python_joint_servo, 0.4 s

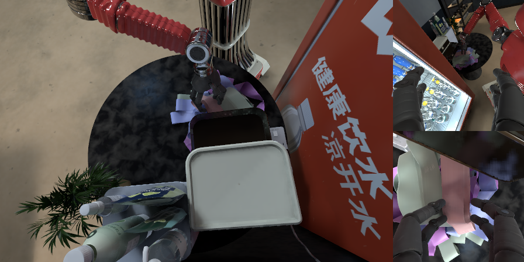R joints 55 114 -60 136 -105 64 -37, 329 -522 860, 25 -21 -95, -37 -92 11, 47, tips 18 -32 146, 18 32 147, -18 32 147, -18 -32 146. L joints 117 37 -47 91 -48 88 -128, 402 66 1338, -4 -82 -57, -89 29 -36, 126, tips 18 74 147, 18 -74 147, -18 -74 147, -18 74 147. Torso joints 327. Camera 548 -728 1557, -26 12 -96, 76 64 -12
right.servo_j([0.956, 1.997, -1.051, 2.368, -1.831, 1.122, -0.641])
right.gripper.move(0.047)
right.move_thumb(0.018, -0.032, 0.146)
right.move_index(0.018, 0.032, 0.147)
right.move_middle(-0.018, 0.032, 0.147)
right.move_ring(-0.018, -0.032, 0.146)
left.servo_j([2.042, 0.645, -0.828, 1.585, -0.833, 1.533, -2.239])
left.gripper.move(0.126)
left.move_thumb(0.018, 0.074, 0.147)
left.move_index(0.018, -0.074, 0.147)
left.move_middle(-0.018, -0.074, 0.147)
left.move_ring(-0.018, 0.074, 0.147)
torso.move(0.327)

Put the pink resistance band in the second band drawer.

right.gripper.move(0.033)
right.move_thumb(0.018, -0.025, 0.146)
right.move_index(0.018, 0.024, 0.147)
right.move_middle(-0.018, 0.024, 0.147)
right.move_ring(-0.018, -0.024, 0.146)
